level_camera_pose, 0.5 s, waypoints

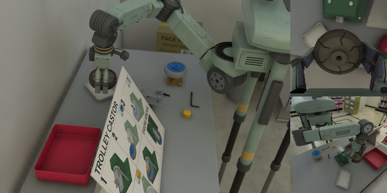R -130 686 932, -8 99 15, -1 15 -99, 99. Base. Camera 1653, 2 63 78, 100 -3 0
R468672483492599515499515401099 B500500500

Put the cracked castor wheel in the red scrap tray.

R448680442498599488545490411089
